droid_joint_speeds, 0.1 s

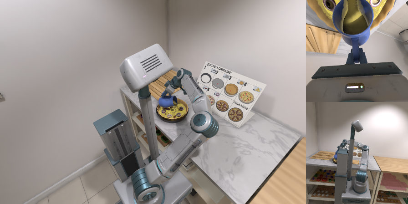R joints -74 56 86 80 -23 71 120, -310 427 152, -55 -31 -78, 49 -87 0, 13. Torso joints 377. Base. Camera 358 -87 820, -64 40 -65, 60 79 -10

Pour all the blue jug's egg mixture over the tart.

[0.05, 0.08, 0.03, 0.02, 0.04, -0.06, -0.06, 1.00, -0.001, 0.000, 0.000, 0.00]
